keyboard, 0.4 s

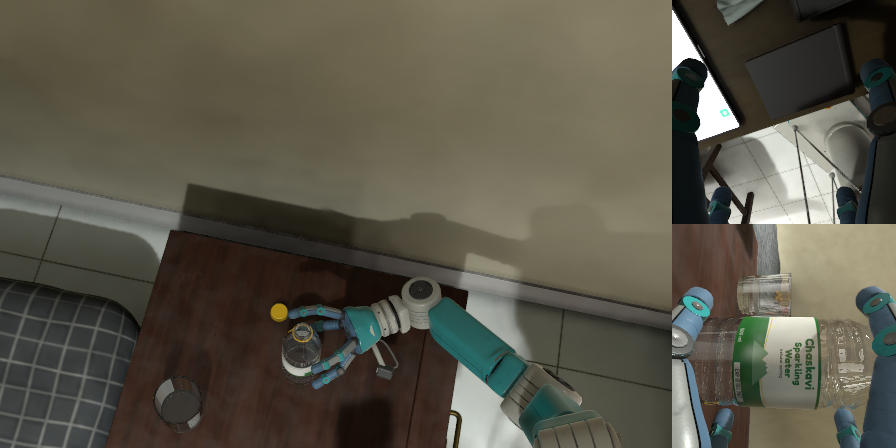R 33 1567 495, -92 5 -39, -31 -70 64, 125, tips 0 -69 123, 70 0 123, 0 70 123, -70 0 123. L 47 1362 -70, 0 100 0, -22 0 98, 126, tips 0 73 123, 73 0 123, 0 -73 123, -73 0 123. Camera 2088, 5 91 42, 100 -5 0

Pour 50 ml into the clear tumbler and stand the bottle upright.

R> d38 r30 w16 thumb 0 -1 0
